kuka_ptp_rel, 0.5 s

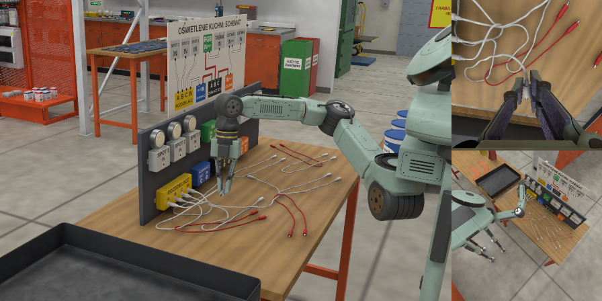R joints 52 110 -80 97 117 -93 -55, 714 27 137, -3 12 -99, -97 -24 0, 11. Torso joints 577. Base. Camera 118 1287 729, 40 -86 -32, -90 -44 3

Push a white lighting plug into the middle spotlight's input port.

PTP_REL {A1 -2.27, A2 1.60, A3 1.92, A4 -9.09, A5 -4.29, A6 -2.44, A7 42.17}
GRIP(0.0)
SET_torso({t1 -2.3})
